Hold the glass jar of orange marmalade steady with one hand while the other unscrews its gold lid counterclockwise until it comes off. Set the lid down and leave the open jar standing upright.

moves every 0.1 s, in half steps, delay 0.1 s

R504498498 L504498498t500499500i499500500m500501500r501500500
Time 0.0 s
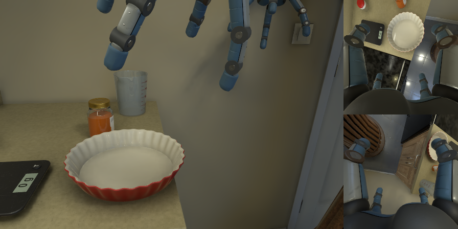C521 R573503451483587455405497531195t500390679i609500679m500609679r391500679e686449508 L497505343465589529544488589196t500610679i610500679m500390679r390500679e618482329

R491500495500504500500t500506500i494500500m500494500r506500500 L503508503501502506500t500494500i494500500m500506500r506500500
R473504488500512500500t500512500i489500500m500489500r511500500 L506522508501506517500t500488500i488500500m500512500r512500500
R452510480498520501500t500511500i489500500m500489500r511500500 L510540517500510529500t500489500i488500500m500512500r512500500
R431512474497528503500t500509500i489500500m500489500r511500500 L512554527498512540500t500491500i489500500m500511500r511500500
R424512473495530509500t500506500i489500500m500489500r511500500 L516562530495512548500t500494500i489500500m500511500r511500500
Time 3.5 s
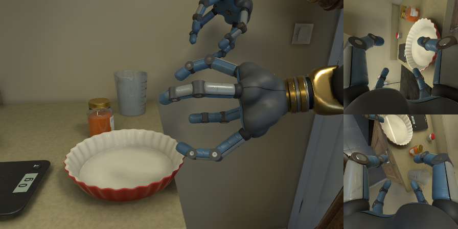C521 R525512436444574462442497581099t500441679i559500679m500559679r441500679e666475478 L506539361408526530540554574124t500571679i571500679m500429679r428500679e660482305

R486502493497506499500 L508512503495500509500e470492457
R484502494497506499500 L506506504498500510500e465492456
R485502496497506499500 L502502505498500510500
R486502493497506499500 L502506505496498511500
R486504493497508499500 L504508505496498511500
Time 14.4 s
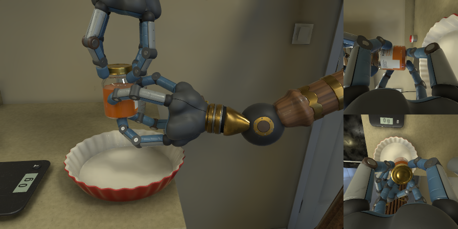C521 R472523376482598497555513583058t500463679i540501679m501541679r463501678e582469415 L475544376403500526518571568062t500531674i551507676m493450676r475505672e627482348

Rt500491499i506500499m499507499r491500500 L504496500t499486493i465486486m518538482r516491492
Rt500487499i510500499m499511499r487499500 Lt499486493i465485486m518537483r515491493
R504496498500508496500t500490501i510499500m499511500 Lt499487493i464484485r514491493
R503488501500522485500t500496501i504499500m500504500r495499500 Li463484484m517537483
R501482502501532478500t500503501i496500501m500497501r504500501 Lt499489494i462483484m517537483r513492494
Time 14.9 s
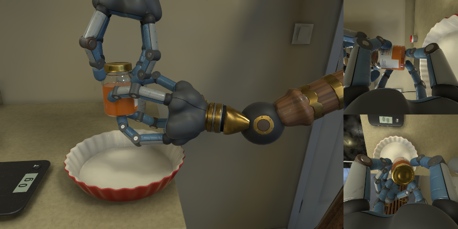C521 R473524376484599497557512581080t500451678i550500678m500551678r451500678e581469415 L475543376403500526519571568061t500530674i552507676m496449677r476504672e627482348

R500482500501534478500t500504500i496500500r504500500 Lt499489494i462483483m518537482r512492494
R502484499501526482500t500505500i496500500m500496500r504500500 Lt499489494i462482483
R504490500502512490500t500505500i495500500m500494500r505500500 Lt499490495i463482484m519537482r511492495
R505494502t500505500m500494500 Lt499490495i463481484
Rt500505500i500501500r505500500 Lt499491495i464481484m519537482r510492495
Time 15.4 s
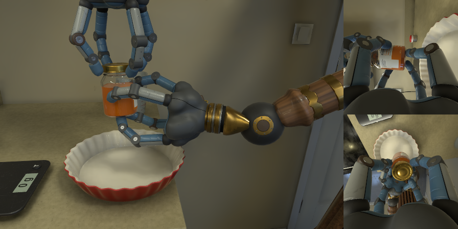C521 R473520376500600500576500565070t500457679i546500679m500546679r456500679e572461409 L474544375403500526519570568062t500530674i552507676m496449677r476503673e628482347

Rt500505500i501500500m500495500r505500500 Lt499491495i464480484m520537482
Rt500505500m500494500r505500500 Lt499491495
Rt500500501r505500500 Lt499492496i464479484m520537482r509493496
Rt500499500m500494500r505500500 Lt499492496i465478484m520537482
Rm500494500r505500500 Lt499492496i465477484r508493497
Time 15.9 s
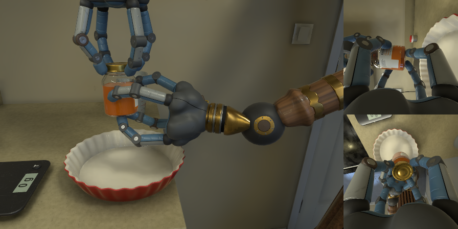C521 R473520376500600500576500565057t500462679i547500679m500539679r462500679e572461409 L475543376403500526519571568062t500529674i553507676m497448677r476503672e627482348

Rm500494500r505500500 Lt499493496i464477484
Rm500500499r505500500 Lt499493497
Rr505500500 Lt499493497
Rr505500500 Lt499493497
Rt500506498i492500497m500490497r507500497 Lr507493497
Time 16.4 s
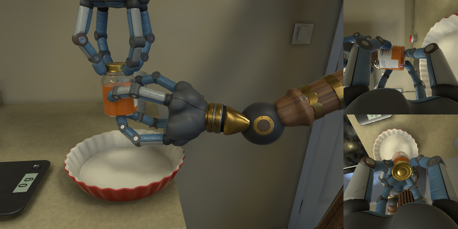C521 R473520376500600500576500565057t500460679i547500679m500537679r468500679e572461409 L475543376403500526519570568062t500529674i553506677m497448677r476502673e627482348

Rt500517493i475500490m500474489r522500488
Rt500527487i461500481m500461479r536500477 Lr507492497
Rt500530484i457500478m501459475r540500473 Lt499494497
Rr539500474 Lt499494497
Rr538500475 Lt499494497i464479484
Lt499494497
Rt500528485 Lm519538482r506492498
R503496501500496500500
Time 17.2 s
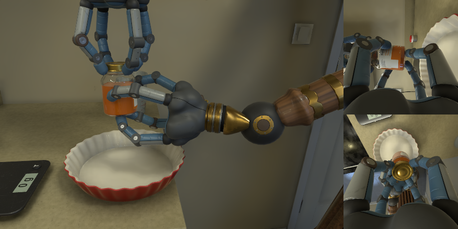C521 R473520376500600500576500565051t500463678i544500678m499533678r472500678e572461409 L474543376403500526519571568062t500529674i553506677m497447677r476502673e627482348

R503496501500488500500 Lt499495497
R503496503501474502500 Li463479483
R504496505501460502500
R504494505500446500500i459495479m506460475r539503474 Li462479482
R503494507500430500500
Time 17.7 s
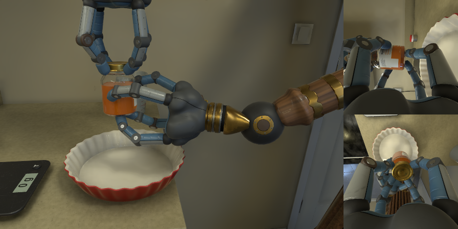C521 R473520376500600500559500581050t500463678i543505678m494533678r471497678e572461410 L474543375403500525518571569061t500528673i553506677m498447676r476501673e627482348

R503494507500416500500i460491479m509460475r539506474
R504494509500408500500
R501494508500402500500 Lm518538482
R500494509502402499500r537503475 Li463480483
R497494508502404499500 Lt500497499r505491498
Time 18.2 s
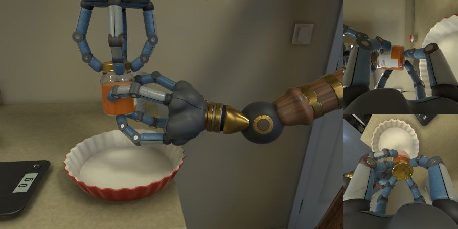C521 R473520378500600499479501598051t500463678i545500678m500533678r473500678e571463416 L474543376403500526519570569061t500527673i553505677m497447676r477502673e628482348

R497494508502404499500
R496494506502402499500 Li462480482
R495494504502404499500
R495494504503404501500r536502476 Lr505491497
R495494502503404501500
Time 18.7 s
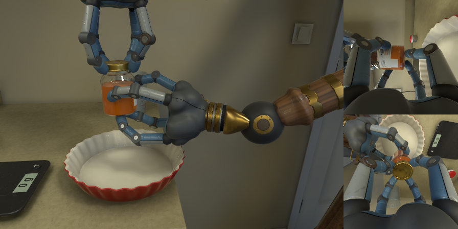C521 R472520379500600499409500540051t500463678i545499678m501533678r473500678e568463421 L474543376403500526519570569061t500527673i553504677m496447676r477502674e628482348

R495494502504404500500 Lt500498499i463481483
R494494501504402500500 Lr505490497
R495494498503400501500m501459474r535502477
R495494498503398501500
R497494497503398501500
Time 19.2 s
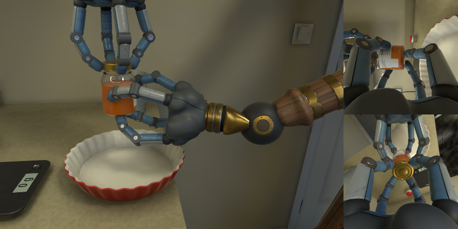C521 R470520378500600499420499440051t500463678i546499678m501533678r473501677e562461427 L474543376403500526519570569061t500528673i553505677m497447676r476502674e627482348

R498494496503400501500i457498478r534501477 Lr506491496
R498494496503400501500
R500494496503398503500 Lt500498499
R502494495503398503500
R503494497502400504500 Lr507491496
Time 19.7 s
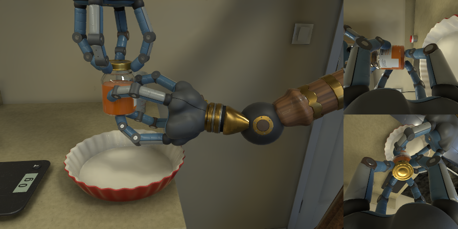C521 R469519377501600499506499400050t500463678i546499678m501533678r473500677e558458431 L474543376403500526518570569061t500528673i553505677m497447676r476501674e627482348

R505494496501400502500 Lm518539481
R505494498501398502500
R505494498502398504500 Lm518538482
R506494499502400504500e480488524 Lt500499499m518540481
R509494500501402502500r534500478
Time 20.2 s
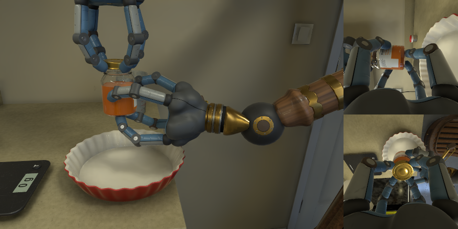C521 R470519375500600500581500442050t500463678i546499678m501533678r473501677e556457435 L475544376403500526519571568061t500527673i553506677m497447676r476501674e627482348

R510496502500414500500 Lt500499500m517541480r506492497
R507498501500432500500 Lm517540481
R505498502500452500500 Lm517540480
R505498502500470500500 Lm517541480
R503498501500486500500i456499478m500459474r533500479
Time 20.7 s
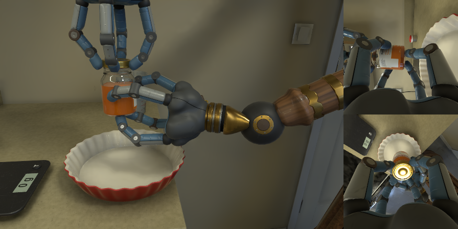C521 R472519375500600500600500505050t500463678i546499678m501533678r473500677e553455441 L474544376403501526519571568061t500528673i553506677m497448676r476501674e628483347

Lm517540481
Li462480482m517541480
hold
hold
R503492501 Lt500499500m517540480
R503488501
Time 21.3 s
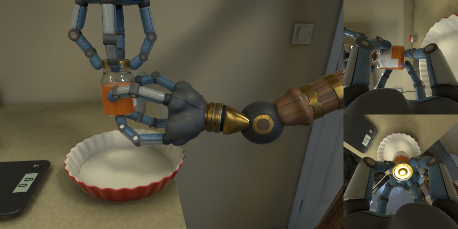C521 R472519376500600500600500509050t500463678i546499678m500533678r473500677e553455441 L474544376403501526519571568061t500528674i553506677m497448676r476501674e628483347

R502486499 Li463480482
R504486498
R504488500 Li464480483m517538482
R504488500
hold
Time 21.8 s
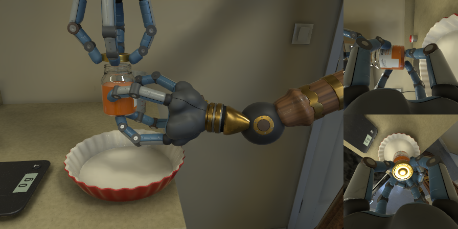C521 R472515376500600500600500508050t500463678i546499678m500533678r473500677e552455442 L475544376403500526519571568061t500528674i553506676m497447676r475501674e628483347

Li463480482m517539481
hold
Rt501528485i456498478m501459474r533500480 Li463480483r506493497
Li464480483m517538482
hold
hold
R504496498 Lt500499500i463480483m517539481
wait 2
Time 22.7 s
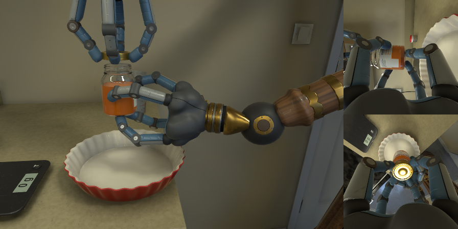C521 R472515375500600500600500508050t500463678i546499678m500533678r473500677e552455442 L475544376403500526519571568061t500528674i553506676m497448676r475501674e628483347

R504498500 Li464480483
Rt501528485r532500480
R503494507500508500500t501525488i461498482m501464478r527500485 Lt500502501i469481487m515533486r503493498
R505488520500524500500t501521490i466498485m501468482r522500489 Lt500504501i475482490m514528489r500494499
R505484540500542500500t501519491i469498487m501471484r519500491 Lt500505501i478483492m513524491r498494500
R506486563500558500500t501518492i471498488m502473486r517501492 Li481483494m513522493r497495501
R506496578500574500500t501517493i473498490m502474487r516501493 Lt500494497i485494497m504518496r508499495
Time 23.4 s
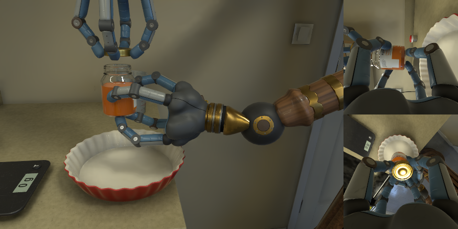C521 R472513380500600500600500490051t500463678i546499678m500533678r473500678e554457444 L475544375403500526519571568066t500532675i552506676m496447676r473501674e628483347

R507518589500586500500t501516493i474498490m502476488r514501493 Lt500494497i487494497m504517496r508500495
R507540589502592499500t501516493i475498490 Lt500496498i488494497m505516496
R504556583502596499500t501516494i476498491m502477489r513501494 Lt500499500i487493497m506514497r505497498
R505568575502596499500t501515494m502478489 Lm507513497
R505576566503594501500t501515493r512501494 Lr504496498
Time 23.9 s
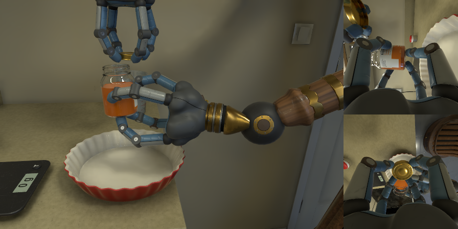C521 R473520403500600499559499420051t500462678i546499678m500533678r472499678e566466449 L475543376403500526519571568063t500531674i552507677m494449677r473502673e628483347

R506580557503594501500 Lt500499499i488493497m507512497
R505584550503592501500t501515494r512501495
R506590543503576501500t501515494i477498491m502479490 Lm508512497r504495498
R506594537501546502500t501515494r511501495
R504596529501522502500t501515494
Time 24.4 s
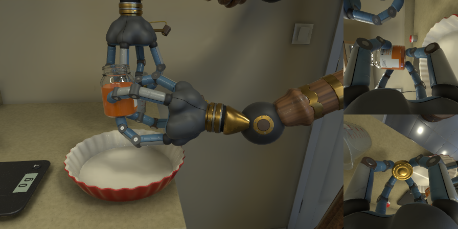C521 R473544420501600500477500403052t500462679i546499678m500533678r472499678e574471449 L475543376403500526519571568063t500531674i552507677m494448677r472502673e628483347

R503594521 Lr504496499
R503582512
R502564505
R503546501 Lr504495498
R502530499
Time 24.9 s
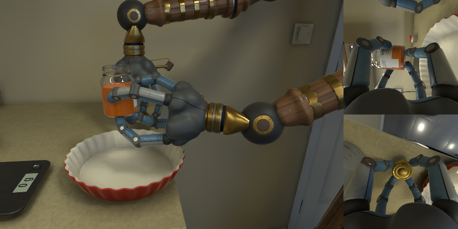C521 R474568425501600500467500406052t500462679i546499678m500533678r472499678e571469448 L474544376403500526519571568063t500531674i552507677m494448677r472502674e628483347

R504518498501500502500t501508497i487499496m501488495r506501498
R504508498t500501500i499500500m500499500r501500500 Lr503495499
Rt500499500i501500500m500501500r499500500
Rt500499500i501500500m500501500r498500500 Lt500500501m508513497
Rt500498499i501500499m500501499r498500499 Lm508513496
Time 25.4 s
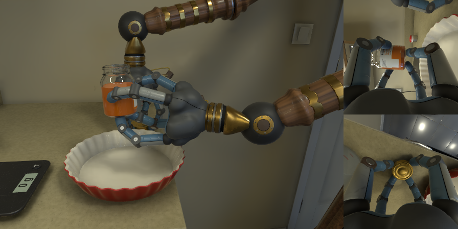C521 R473574425500600500467500406055t500460679i548499679m500534679r471499679e570469448 L475543376403500526519571568063t500531674i552507677m495448677r472501674e628483347

Rt500498500i502500500m500502500r497500500 Li488492497
Rt500492500i508500500m500512500r488500500 Lt500499499
Rt500488500i512501500m500517500r479501500
Rt500491500i509501500m500515500r481501500
Ri503501500 L505494498
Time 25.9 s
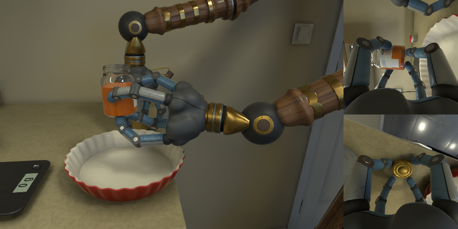C521 R473574425500600500467500406073t500452679i555499679m500544678r460499678e570469448 L475544376403500526519571568064t500531675i552507677m495448677r472501674e628483347

Ri498500500
Ri496500500
Ri496500500 Lt501500500
Ri496500500
R502496499 Lm508514496r503495499
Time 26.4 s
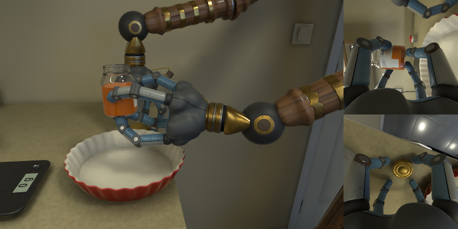C521 R474574425500600500467500406086t500448679i556500679m500553678r448500678e570469448 L475543375403500526519571568064t500531674i552507677m495448677r472501674e628483347

R504480498
R504460498
R502438495499502503500 Li487491497
R502418490499506503500
R503406483499508503500
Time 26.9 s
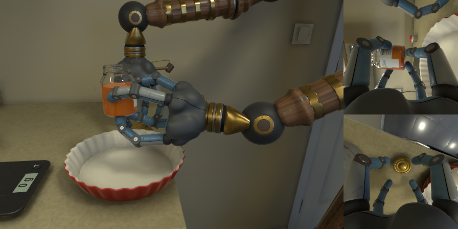C521 R473566425499600500467500406086t500448679i553500679m500553678r448500678e573471449 L475543376403500526519571568064t500532675i552507677m495448677r472501674e628483347

R500400476500510504500t500502500i498500500m500499500r501500500
R501400467500510504500t500505500i495500500m500496500r504500500
R501402458499510503500 Lr502495499
R499406448499510503500m500496500r504500500
R500410441499510503500t500504499i494500499m500495499r505500499
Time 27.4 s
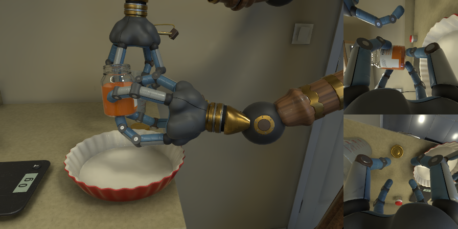C521 R473536416494600499457497410078t500452679i549500679m500550678r451500678e577473447 L475543376403500526519571568064t500532675i552507677m495448677r472501674e628483347

R498414433499510503500t500499500i499500500m500499500r501500500
R500420426497510503500t500499500
R498430418497510503500m500501501r499500501 Lt500500501
R498440413497510503500 Li487490496
R498462407499508503500
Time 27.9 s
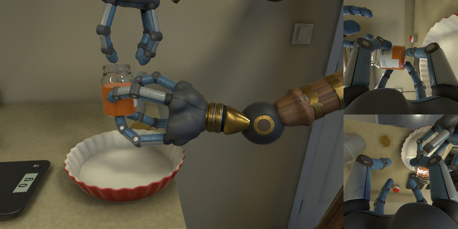C521 R472517399490600498449494414076t500452679i547500678m500548678r453500678e572470442 L475543376403500526519571568065t500532675i552507677m495448677r472501674e628483347

R498486407499506503500 Lt500500499
R499514430499504503500 Lm508515495
R503536462t500502500i499500500m500498500r502500500 Li488490497
R504542485t500505500i496500500m500495500r505500500 Lr502496499
R505534496r505500500
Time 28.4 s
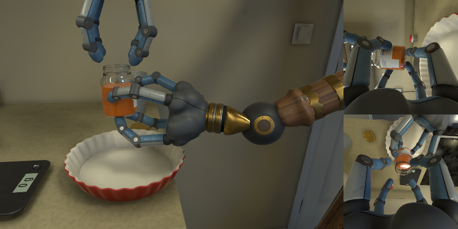C521 R471516378489599499445493417076t500453679i547500679m500548679r453500679e568466433 L475543375403500526519570568065t500533675i552507677m495448677r471500674e628483347

R503518501t500505500i496500500m500495500r505500500
R503504501t500505500i496500500m500495500r505500500
Rt500505500i496500500m500495500r505500500
Rt500505500i496500500m500495500r505500500
Rt500505500i496500500m500495500r505500500
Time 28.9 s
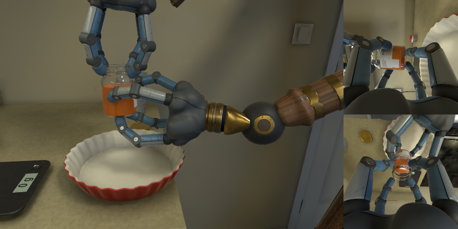C521 R471521378488599498445492417060t500461679i541500679m500540679r460500679e569466433 L475543375403500526519571568065t500533675i552507677m495448677r471500674e628483347

Rt500505500i496500500m500495500r505500500
Rt500505500i496500500m500499500r505500500
Rt500505500i501500500r505500500 Lr502497499
Rt500501500i499500500m500497499r501500500
Rt500508496i487500495m500484494r512500494
Rt500516492i473500488m500471487r525500487 Li488489496
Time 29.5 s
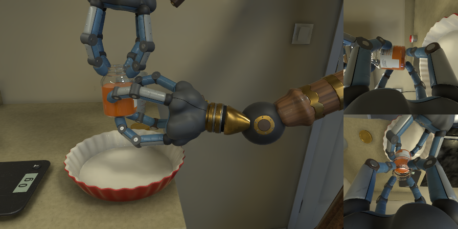C521 R471521378488599498445492417051t500467679i539500679m500538680r466500680e569466433 L475543375403500526519571568065t500533675i552507677m495448677r471501674e628483347

Rt500523487i465500481m500463480r534500480
Rr532500482
Rm500465481
Li491495498m504512497r502497499
Li496497500m503505499r501499500
L506496499t500501500i501500500m500499500r499500500
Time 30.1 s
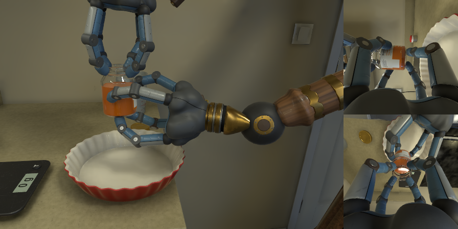C521 R471521378489599498445492417047t500469678i536500678m500535679r469500678e568466433 L475543376404500526519571568066t500533675i551507676m494448677r471501674e628483347

Lt500501500
Lt500502500i502499500m501498500r498499500
Lt500502500i502499500m501497500r498499500
L508498499t500507500i506498500m501494500r493499500
L522498495t500521502i514495501m503488501r476499502
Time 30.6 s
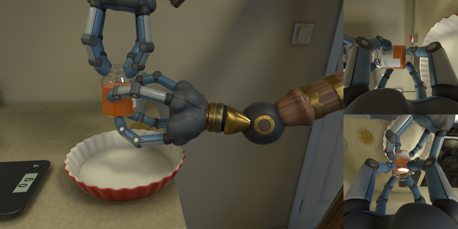C521 R471521378488599498445492417047t500469678i536500678m500535679r469500678e569466433 L475543375403500526519571568071t500536675i554508676m494445677r468501675e628483347

L537498490t500526503i518494502m504483502r467499503
L543498489t500525503i520495502m504480502r470499503
L542496490t500520502i519497501m503480501r476499502
L539494489t500514501e516504429
R499496503 L541494488i506499500m501494499r492500500e515502421
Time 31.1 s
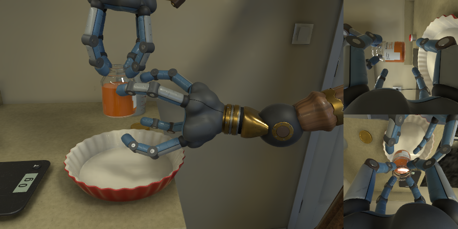C521 R472521378488599498445492417047t500469678i536500678m500535679r469500678e569466433 L483543374404500526519571568131t500570679i580501679m499420679r430500679e635485336

R493498514 L554498483i500499500m501500500
R490498522 L561498486i497500500m500503500
R490496526 L560496486i496500500m500504500
R480500544 L563494485i495500500m500505500
R467508563 L570496484i495500500m500505500
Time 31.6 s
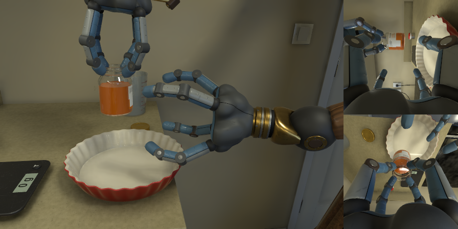C521 R467522384488599498445492417047t500469678i536500678m500535679r469500678e567466435 L499543369403501526519570568136t500575679i580500679m500420679r425500679e645484312

R461516570 L561498486
R462522572 L544496491
R463528569 L523496496
R466536566
R470544560m501465480r530501483
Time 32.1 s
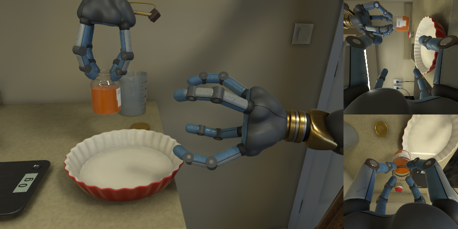C521 R457530401489599498445492417047t500469678i536500678m500535679r469500678e564464440 L509543366403501526519570568132t500575679i576500679m500424679r425500679e651483305

R472550554
R478556545
R485560535
R490552522
R496540511
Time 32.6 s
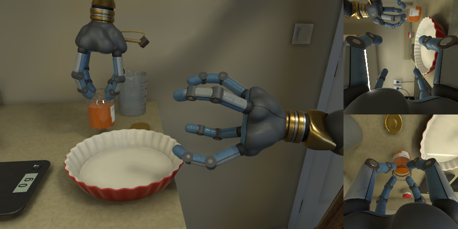C521 R450547414489599498445492417047t500469678i536500678m500535679r469500678e558460443 L509543366403500526519571568132t500575679i576500679m500424679r425500679e651483305

R502526504
R503516501t500518491i472501486m501471485r524501488
R504508498t500507497i489500496m500488496r510500496
R504500498t500499500i501500500m500501500r499500500
Rt500499500i501500500
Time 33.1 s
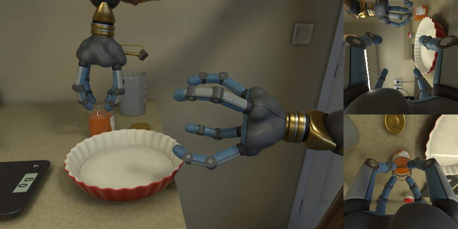C521 R449553415488599498445492417048t500468678i536500679m501536679r468500678e556458442 L509543366403500526519571568132t500575679i576500679m500424679r425500679e651483305

Rt500498500i501500500m500501500r499500500
Ri501500499m500501499r498500499
Rt500494500i504500499m500504499r494500500
Rt500488500i512500499m499510499r487500500
Rt500488500i511500500m499511499r488500501
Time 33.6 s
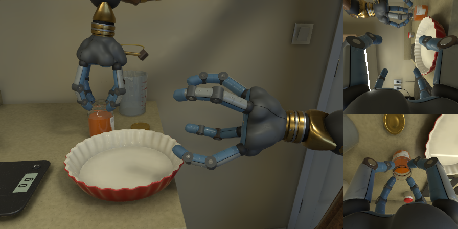C521 R449553415488599498445492417058t500463678i540500678m501540679r463500678e556458442 L509543366403500526519571568132t500575679i576500679m500424679r425500679e651483305

Ri506500501m500507500
Rm500502501 L501500502
hold
Ri499500500m500499500r499500500
R503498501
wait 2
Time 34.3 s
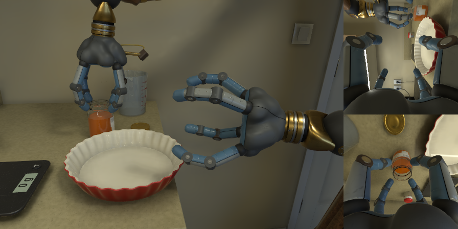C521 R449553415488599498445492417075t500453678i548500679m500548679r453500678e556458442 L508543366403500526519571568132t500575679i576500679m500424679r425500679e650483306

hold
R504488500t500494500i505500500m500506500r494500500
R504470500t500492500i506500500m500507500r492500500
R510454502500500504500
R521444504498500510500
R531446506497500517500
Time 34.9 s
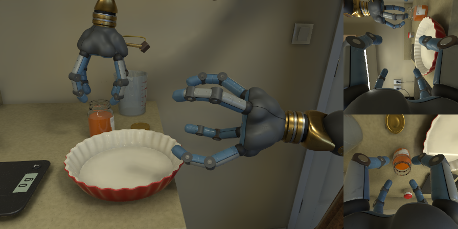C521 R450546415486599498445490417089t500445678i554500679m500554679r446500679e560461444 L508543366403500526519571568132t500575679i576500679m500424679r425500679e650483306

R539458509494500527500e590556530
R547470507493500534500e610560525
R549474507494500536500e619556510
R549476507495500537500
R552474508494500540500
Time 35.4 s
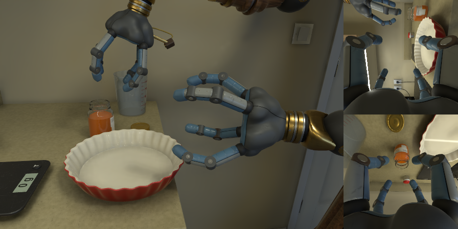C521 R461535417459591492451471418090t500445678i554500679m500554679r445500679e587477449 L509543367403500526519571568132t500575679i576500679m500424679r425500679e650483306

R553474507493500543500
R552474508492500541500
R545476508494500536500
R535482509495500528500
R519492503498500516500
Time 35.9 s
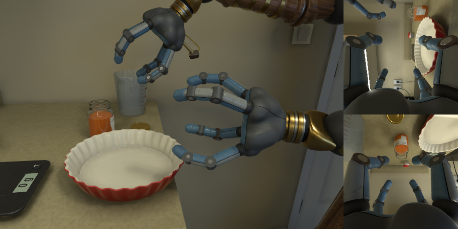C521 R473527419430571487465450421090t500445678i554500679m500554679r445500679e622485446 L509543366403500526518571568132t500575679i576500679m500424679r425500679e650483306

R504498500
hold
hold
hold
hold
